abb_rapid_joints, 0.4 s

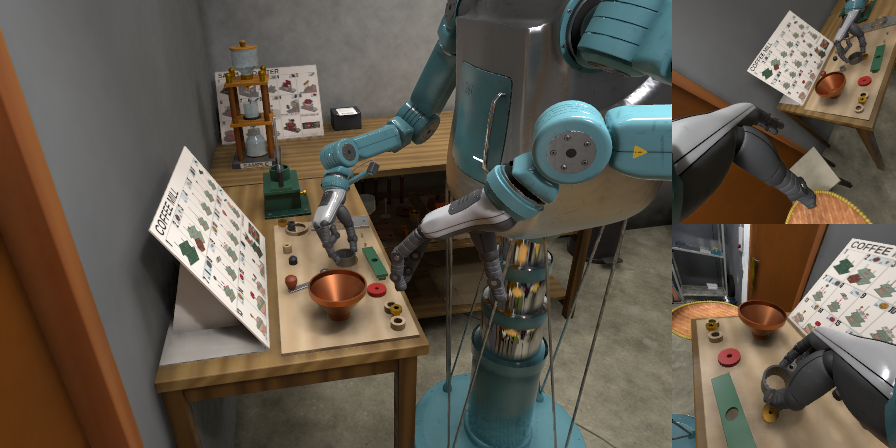R joints 15 28 -36 100 55 -55 -1, 376 -70 58, -26 34 -90, 79 62 0, 26, tips 15 17 124, 16 72 125, 6 44 63. L joints 117 111 -126 138 74 -50 0, 309 350 241, 0 0 -100, -86 50 0, 96, tips 15 12 123, 21 -106 124, 4 -106 125. Torso joints 389. Base. Camera 512 821 588, -12 -88 -46, -99 16 -5
T_ROB_R: MoveAbsJ [15.1,27.8,-36.4,99.7,54.5,-55.0,-0.7], vmax, fine, tool0;
T_ROB_R: g_MoveTo 25.8;
T_ROB_R: Set_thumb [15.1,17.3,124.4];
T_ROB_R: Set_index [15.5,72.1,125.5];
T_ROB_R: Set_middle [6.2,44.1,63.1];
T_ROB_L: MoveAbsJ [116.8,111.1,-125.6,138.2,74.0,-49.6,-0.1], vmax, fine, tool0;
T_ROB_L: g_MoveTo 96.0;
T_ROB_L: Set_thumb [15.1,12.0,123.1];
T_ROB_L: Set_index [21.2,-105.6,124.2];
T_ROB_L: Set_middle [4.1,-106.2,125.3];
Set_torso [389.4];
Set_base [0.0,0.0,0.0];

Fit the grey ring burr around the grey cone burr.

T_ROB_R: MoveAbsJ [12.9,38.4,-26.6,108.7,59.9,-57.9,6.9], vmax, fine, tool0;
T_ROB_R: g_MoveTo 10.4;
T_ROB_R: Set_thumb [16.1,30.0,122.5];
T_ROB_R: Set_index [17.1,59.6,122.4];
T_ROB_R: Set_middle [6.2,44.4,63.0];
